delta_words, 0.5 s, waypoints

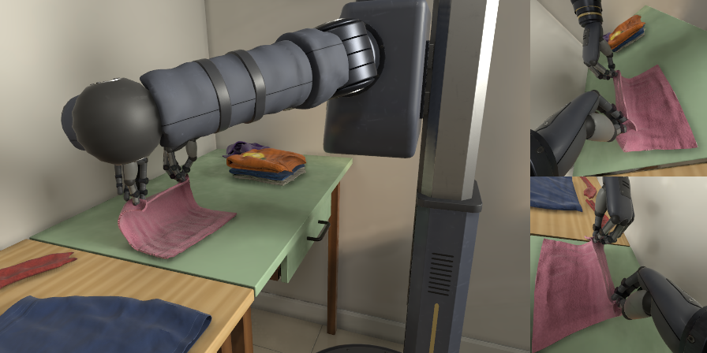R -221 297 935, 0 100 0, -93 0 -36, 0, tips 10 51 119, 21 52 124, 2 60 126, -13 50 121, -27 52 109. L -291 293 783, 0 100 0, -21 0 -98, 1, tips 15 -39 125, 21 -54 127, 4 -55 126, -13 -47 122, -28 -49 110. Base. Camera 1201, -1 31 95, 100 4 0

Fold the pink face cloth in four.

R right 26 down 14 near 12 cw 1t510526483i499482490m503483492r500499500l500500500 L right 24 down 9 near 12 cw 1 close 1t507455473i498527486m501513493r500500500l500499500 B500500500
